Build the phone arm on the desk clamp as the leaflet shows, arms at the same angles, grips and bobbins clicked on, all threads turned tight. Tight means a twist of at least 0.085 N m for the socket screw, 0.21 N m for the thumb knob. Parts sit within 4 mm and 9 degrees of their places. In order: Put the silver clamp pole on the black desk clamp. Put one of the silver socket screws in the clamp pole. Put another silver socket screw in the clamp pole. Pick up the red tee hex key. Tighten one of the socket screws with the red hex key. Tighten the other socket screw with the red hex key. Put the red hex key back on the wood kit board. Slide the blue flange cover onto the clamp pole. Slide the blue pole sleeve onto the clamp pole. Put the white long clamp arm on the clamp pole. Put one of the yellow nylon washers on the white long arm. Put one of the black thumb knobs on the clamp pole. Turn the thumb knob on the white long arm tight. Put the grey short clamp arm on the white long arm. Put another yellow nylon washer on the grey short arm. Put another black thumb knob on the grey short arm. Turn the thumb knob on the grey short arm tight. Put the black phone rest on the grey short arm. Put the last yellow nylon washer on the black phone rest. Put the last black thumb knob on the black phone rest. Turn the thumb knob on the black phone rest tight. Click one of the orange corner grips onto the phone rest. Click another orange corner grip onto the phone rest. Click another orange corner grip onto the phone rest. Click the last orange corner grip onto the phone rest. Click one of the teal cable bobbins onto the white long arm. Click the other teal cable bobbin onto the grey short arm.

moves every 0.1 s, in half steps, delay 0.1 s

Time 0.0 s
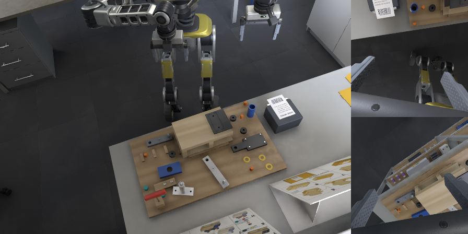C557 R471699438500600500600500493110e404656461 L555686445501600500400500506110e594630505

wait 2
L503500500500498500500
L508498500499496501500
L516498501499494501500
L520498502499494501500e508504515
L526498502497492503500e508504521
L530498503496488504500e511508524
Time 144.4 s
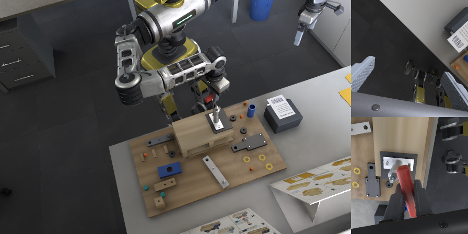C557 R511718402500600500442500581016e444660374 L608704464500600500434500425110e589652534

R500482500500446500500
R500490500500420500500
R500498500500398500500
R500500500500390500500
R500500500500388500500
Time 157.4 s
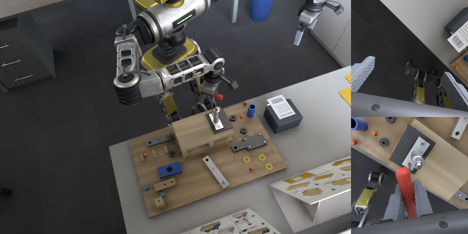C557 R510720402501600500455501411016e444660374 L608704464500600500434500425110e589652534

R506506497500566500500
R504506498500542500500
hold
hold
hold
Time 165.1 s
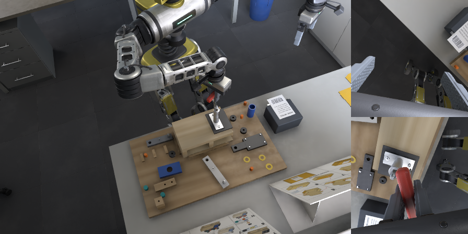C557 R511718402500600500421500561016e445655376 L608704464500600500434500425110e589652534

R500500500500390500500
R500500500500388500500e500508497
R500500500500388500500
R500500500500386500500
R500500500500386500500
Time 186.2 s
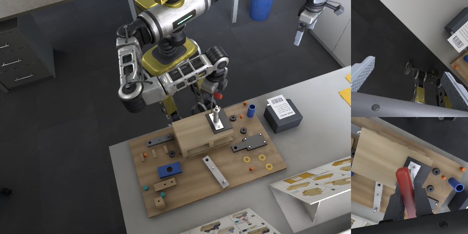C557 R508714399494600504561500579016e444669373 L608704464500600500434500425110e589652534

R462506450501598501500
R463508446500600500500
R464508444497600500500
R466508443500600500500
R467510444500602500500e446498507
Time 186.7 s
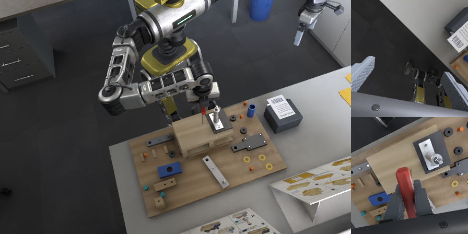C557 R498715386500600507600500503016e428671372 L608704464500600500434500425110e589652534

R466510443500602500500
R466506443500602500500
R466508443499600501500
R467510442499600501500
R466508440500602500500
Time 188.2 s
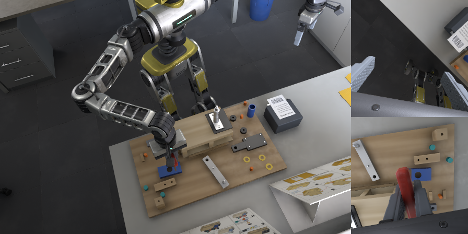C557 R469722339502600494405500470016e405673377 L608704464500600500434500425110e589652534

R464508444499602499500
R464508442499602499500e517496494
R463508443500602500500e520496494
R466508446499598501500e529498489
R469512451499590501500
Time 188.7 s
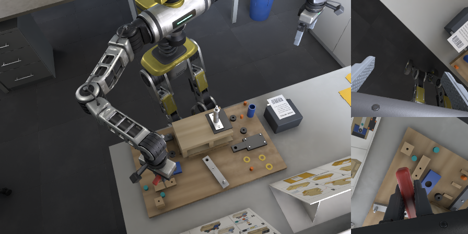C557 R459724323496600494420500560016e409673376 L608704464500600500434500425110e589652534

R475514460500576500500
R482516472500552500500
R490514482499530501500
R496508493497514500500
R499502499
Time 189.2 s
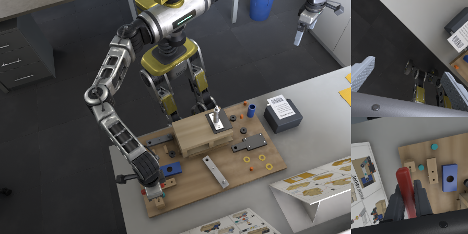C557 R453728314493600498468500595016e416674374 L608704464500600500434500425110e589652534

R500498500500500500500
R500498500
hold
hold
R499504501
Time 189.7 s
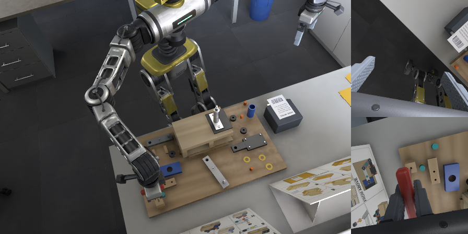C557 R453728313493600497470500595016e416674374 L608704464500600500434500425110e589652534

R497508503
R497512503
R499512501
R500510500
R500508500
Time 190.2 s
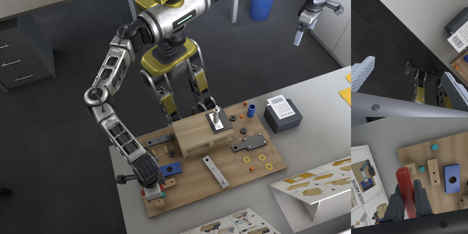C557 R452731314493600497470500595016e415675374 L608704464500600500434500425110e589652534

hold
hold
hold
R500514500
R500534500
R500552500
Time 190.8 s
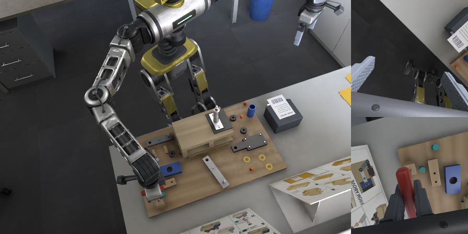C557 R452733314493600497470500595016e415676374 L608704464500600500434500425110e589652534

R500558500
R500548500
R500530500
R500512500
hold
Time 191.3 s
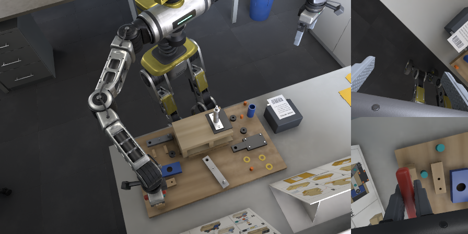C557 R452745314493600498470500595016e416680374 L608704464500600500434500425110e589652534

R500500500
hold
R500500500500500500514
hold
hold
hold
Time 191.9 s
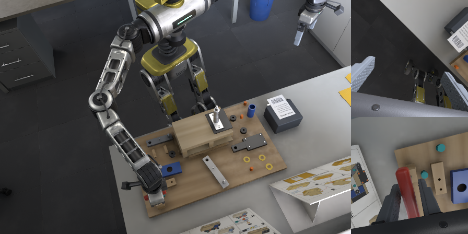C557 R452745314493600497470500595030e416681374 L608704464500600500434500425110e589652534

R500498500
R500482500
R500462500
R500434500
R500416500
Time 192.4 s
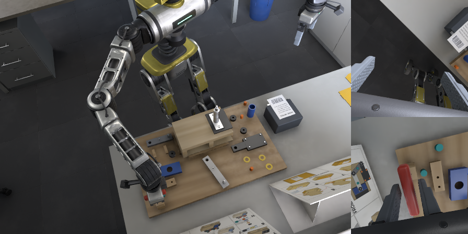C557 R452740314493600497470500595030e415679374 L608704464500600500434500425110e589652534

R503408506
R506418514503500500532
R514452529501502499500
R523490549
R530528567503502497500e464506512
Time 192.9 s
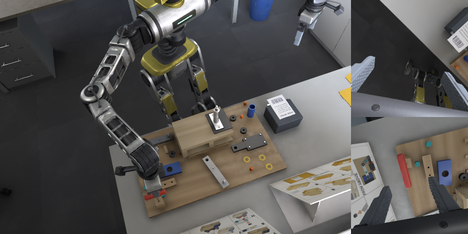C557 R455721318494600498471501596062e413672375 L608704464500600500434500425110e589652534

R536554578503504494500e468510511
R538564582501504496500
R539566584501504496500
R539566581503504494500
R535570577
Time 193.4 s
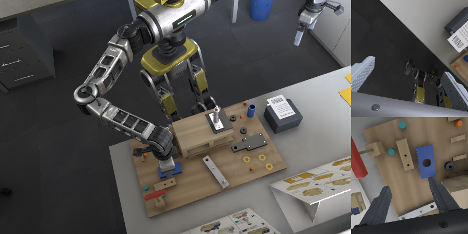C557 R465736340497600498474501596062e405676378 L608704464500600500434500425110e589652534

R527578561503502497500
R521586542503502497500
R512590522
R505588510
R500570503
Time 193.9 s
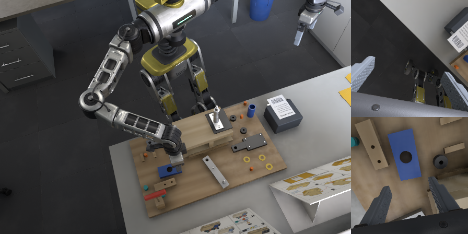C557 R471758352499600500475500597062e406683377 L608704464500600500434500425110e589652534

R500546500
R500522497
hold
hold
hold
R500508500499502499500
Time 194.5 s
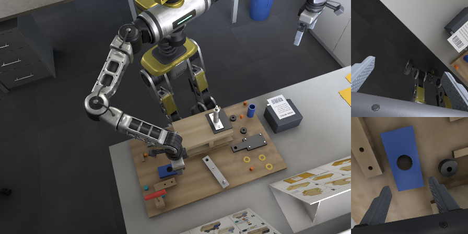C557 R471767352500600500475500597062e408687377 L608704464500600500434500425110e589652534

R501516501
R500520503
R500518500
R500512500
R500506500
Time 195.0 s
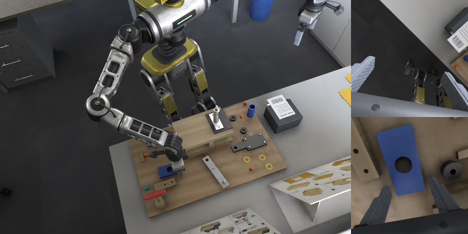C557 R471770352500600500476500597062e409688377 L608704464500600500434500425110e589652534

hold
hold
R500500500500500500465
hold
hold
hold
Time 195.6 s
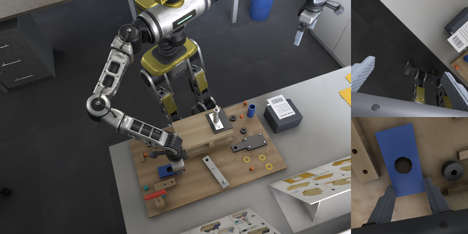C557 R471771352500600500476500597047e409688377 L608704464500600500434500425110e589652534

hold
hold
R500486500
R500470500
R500446500
R501426501e486468500
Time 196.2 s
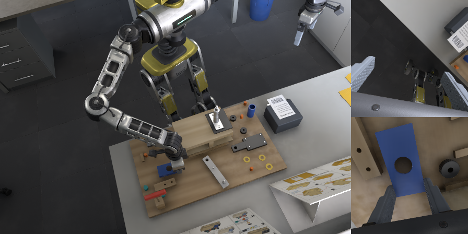C557 R471767352500600500476500597046e408687377 L608704464500600500434500425110e589652534

R507414510500492500500
R516412521500480500500
R528416537501466501500
R538424553501454501500
R547432561500444500500
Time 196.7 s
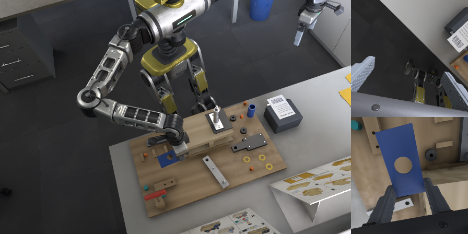C557 R475744358500600500458501591046e406680377 L608704464500600500434500425110e589652534

R550436564500440500500
R551436568501440501500
R553434569501440501500e549472486 Le500498500
R551434568500438500500
R551436568501438499500
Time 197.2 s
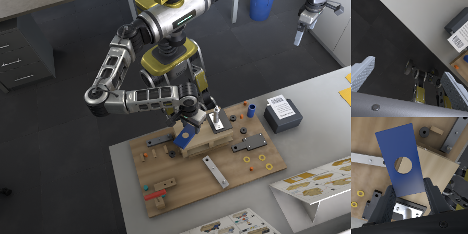C557 R489726376500600500416500555046e415674374 L608704464500600500434500425110e589652533

R551436568501438499500
R553436566500438500500
R553434566500440500500
R551438565500442500500
R544458558500448500500
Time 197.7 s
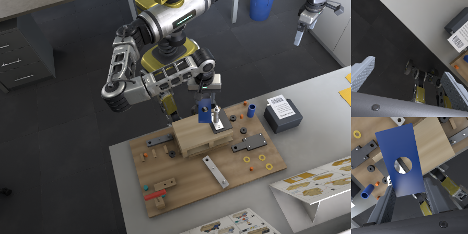C557 R502710392501600500400501505046e433666372 L608704464500600500434500425110e589652533

R537486548501456501500
R526524533503470500500
R513558518501484499500
R504578507
R501578501500498500500e496528496
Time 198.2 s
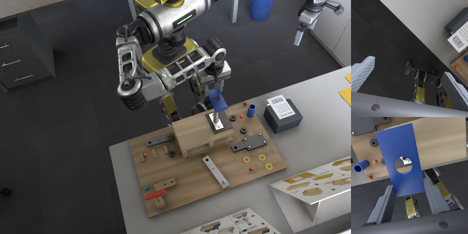C557 R511713404500600501405500470046e446666373 L608704464500600500434500425110e589652534

R500562500e499520499
R500540500499500499500e499520499
R500518500e500510500
Re500504500
hold
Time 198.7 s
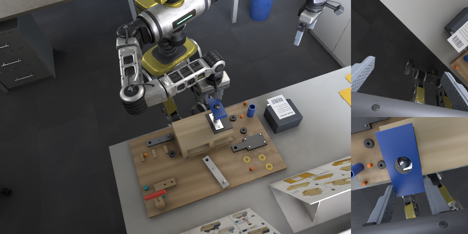C557 R511725404500600500405501470046e445672373 L608704464500600500434500425110e589652534

R500500500
hold
R500504500
R500506500
R500514500
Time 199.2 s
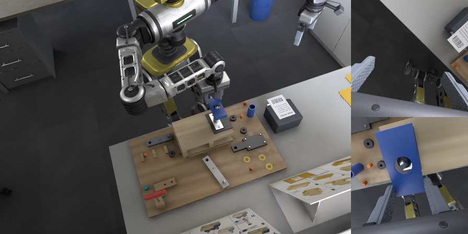C557 R511725404500600500405501470046e445673373 L608704464500600500434500425110e589652534

R499524499499500501500
R499540499
R500554500
R500564500
R500564500
